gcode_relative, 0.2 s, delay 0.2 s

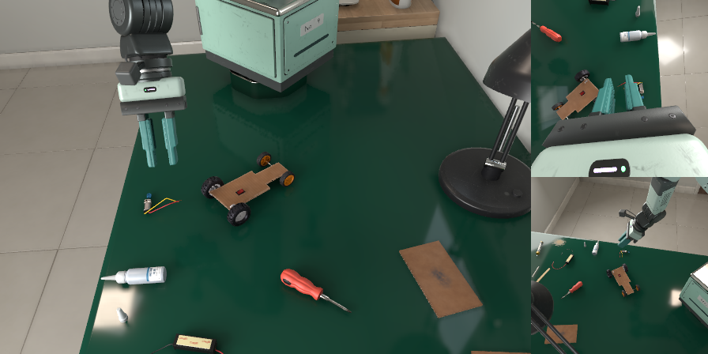R 434 171 889, 35 39 -85, 77 -64 2, 22. Camera 692 661 1347, -50 -51 -70, -67 74 -5

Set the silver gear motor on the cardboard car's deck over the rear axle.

G91 G1 X4.0 Y-17.5 Z-22.0 A2.2 B-1.6 C-0.3 S22.1
